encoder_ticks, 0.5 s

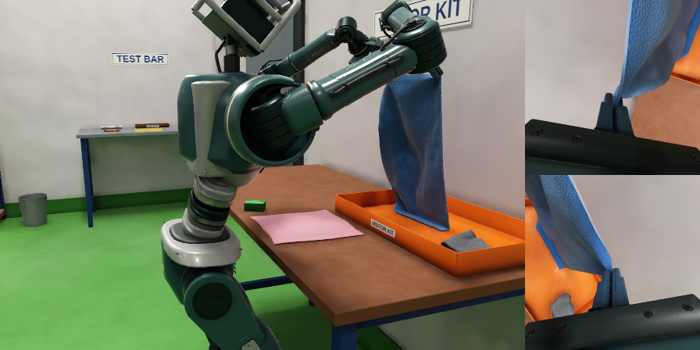R joints 117 18 -84 80 -107 79 -21, 598 -23 464, 75 12 -66, 67 -12 74, 2. L joints 111 40 -76 89 -115 89 -51, 604 232 462, 75 11 -65, -66 14 -74, 3. Torso joints 409. Base. Camera -249 -1028 434, 32 93 -20, 95 -32 -1
3380,2249,1089,2960,833,2951,1809,2,3310,2508,1181,3062,738,3065,1467,3,409,0,0,2048

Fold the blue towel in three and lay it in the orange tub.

3351,2302,1127,3108,976,3053,1884,0,3303,2562,1183,3197,887,3223,1562,0,409,0,0,2048
